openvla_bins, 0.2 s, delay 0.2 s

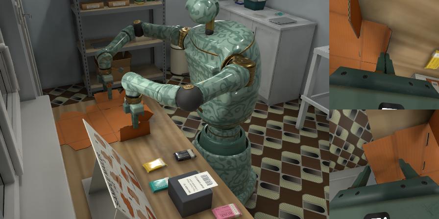R -314 -85 1725, 2 90 44, 43 39 -81, 80. L -129 69 1369, 0 86 51, 44 46 -78, 2. Base. Camera 827, -1 -86 -51

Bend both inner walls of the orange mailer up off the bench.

130 130 126 128 128 128 186 128 128 128 128 128 128 1 128 128 128
